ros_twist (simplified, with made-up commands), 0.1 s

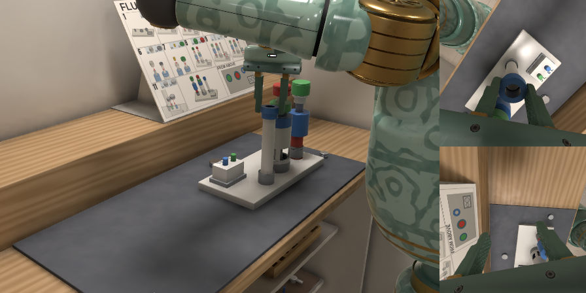R 560 -148 299, -1 0 -100, -88 -47 1, 68. L 357 132 198, -5 8 -100, 82 58 0, 36. Base. Camera -264 810 483, 70 -61 -38, -66 -75 1

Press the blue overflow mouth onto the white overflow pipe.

right_twist: {linear: {x: 0.000, y: 0.000, z: 0.000}, angular: {x: 0.00, y: 0.00, z: 0.00}}
right_gripper: {position: 0.068}
left_twist: {linear: {x: 0.001, y: 0.003, z: -0.020}, angular: {x: -0.23, y: -0.21, z: 0.08}}
left_gripper: {position: 0.000}
cmd_vel: {linear: {x: 0.000, y: 0.000}, angular: {z: 0.00}}
